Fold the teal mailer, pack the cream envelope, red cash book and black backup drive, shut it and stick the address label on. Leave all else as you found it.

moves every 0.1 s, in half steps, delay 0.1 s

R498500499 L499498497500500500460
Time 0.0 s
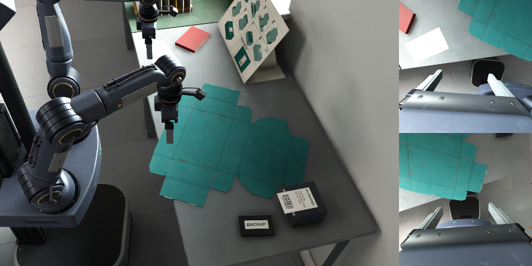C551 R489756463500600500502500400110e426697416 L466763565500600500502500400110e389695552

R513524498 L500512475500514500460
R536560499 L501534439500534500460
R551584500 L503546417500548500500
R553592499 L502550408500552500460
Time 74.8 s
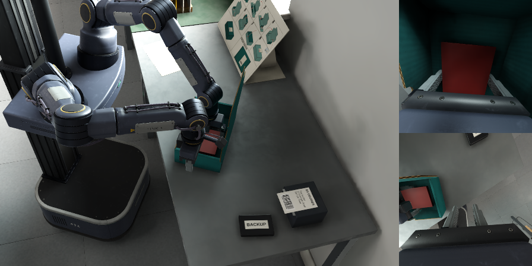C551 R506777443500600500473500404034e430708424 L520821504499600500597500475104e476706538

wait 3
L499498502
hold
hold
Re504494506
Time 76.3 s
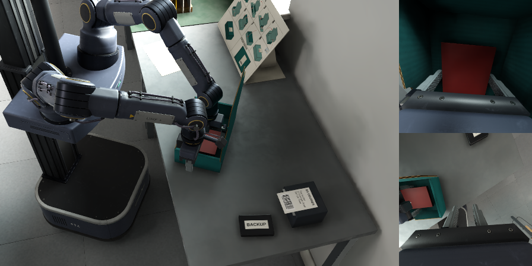C551 R506777443500600500473500404034e432693434 L520821504499600500597501475110e476706537

Re513472538
Re513474538
Re512480534
hold
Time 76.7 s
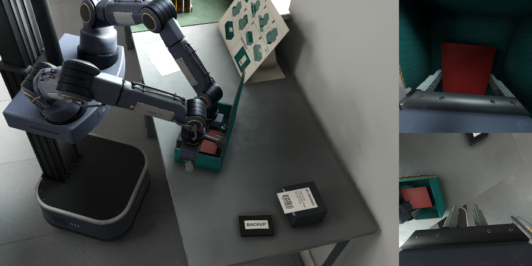C551 R506777443500600500473500404034e434687442 L520821504499600500597501475110e476706538

hold
hold
R484518465500504500540 L499454502e496474513
R470540427500508500540 L499408504e483444524
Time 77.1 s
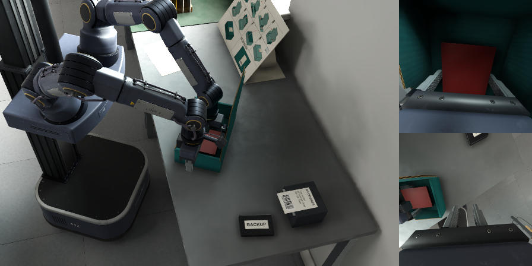C551 R506777443500600500473500404034e434685445 L520821504499600500597501475110e476706538

R462550411500510500540 L498390506e477434530
R463550409500510500540 L497396520
R465548415500510500540 L500420551
R465546415500510500540 L502444581
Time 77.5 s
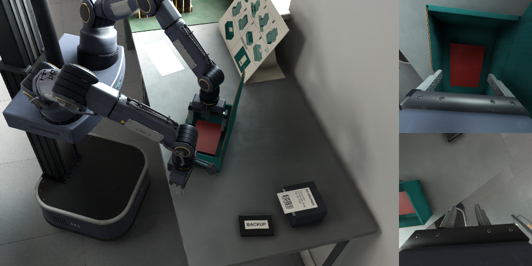C551 R499787425500600501466500406051e432690437 L520800506500600500597500475110e471692544

R464548412498510499530 L502464600
R465546415498510499500 L501480604
R464548414500510500500 L507488606
R466544419498510499500 L515488604
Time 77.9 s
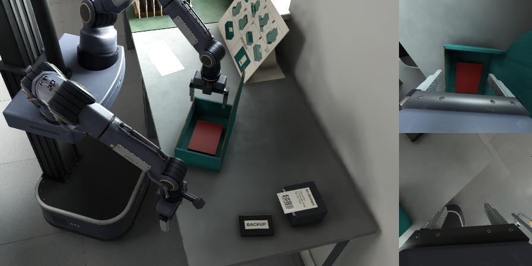C551 R491798406499600501459500409096e430697430 L521791526500600500597500475110e470682557

R479526449498508499500 L528492604
R494506485 L541494598
L552498598
R499498504 L558498591
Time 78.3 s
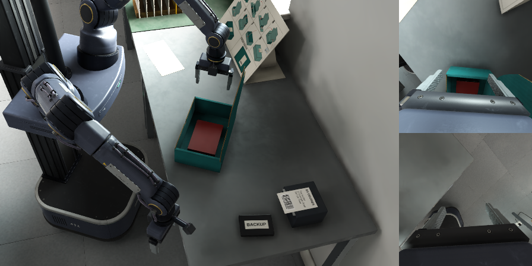C551 R487804394500600500454500411095e429703425 L527790547500600500597500475110e472679570

L559498589
L554498584
L533500553
hold
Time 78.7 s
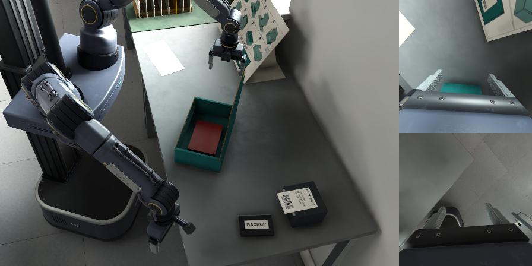C551 R487805394500600500454500411095e429703425 L540789566499600500597501475110e479683579

hold
hold
hold
hold
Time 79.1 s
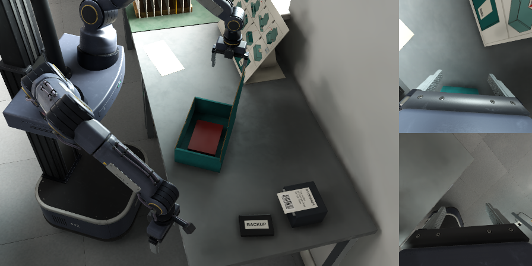C551 R487804394500600500454500411095e429703425 L541790568499600500597501475110e479684580

hold
L498500499
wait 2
L497498501
hold
B501498503
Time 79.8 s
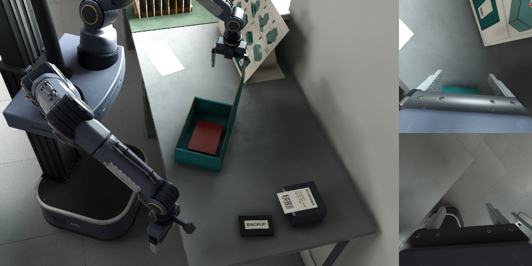C551 R487804394500600500454500411095e429703425 L541790568499600500597501475110e479684580

B502491513
B505482528
B508473542
B511465553
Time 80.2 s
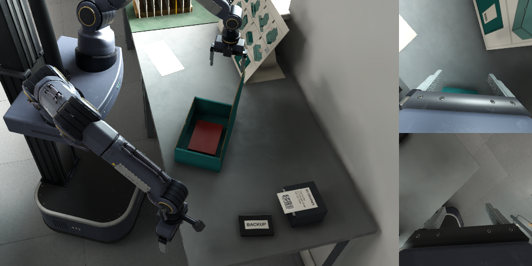C551 R495804395500600500460500408095e434703423 L539790572499600500598500481110e478684579

B513459562
B515456568
B516454571
B516453572
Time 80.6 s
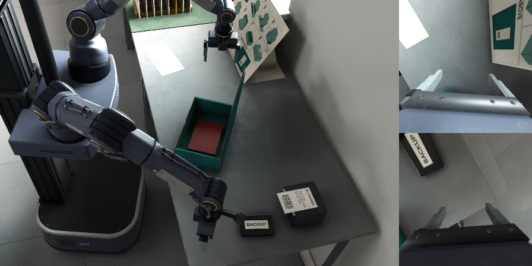C551 R524804399500600500478500402095e456703415 L533790581499600500600501500110e471684577

B514455568
B513458565
B512464556
B509472543
